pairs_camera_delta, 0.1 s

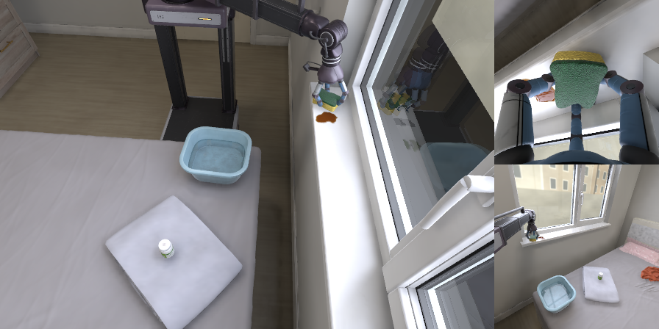R 305 -245 1119, 15 67 73, 88 -42 21, 59, tips 0 -36 147, 32 19 147, -34 19 147. Camera 1198, 2 -61 -79

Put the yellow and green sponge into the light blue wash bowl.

position x=+1 y=+5 z=-3 rotation rx=+0.2 ry=-7.6 rz=-9.9 grip=-16 thumb thumb_x=+0 thumb_y=+5 thumb_z=-1 index index_x=-5 index_y=-4 index_z=-1 middle middle_x=+7 middle_y=-3 middle_z=-1
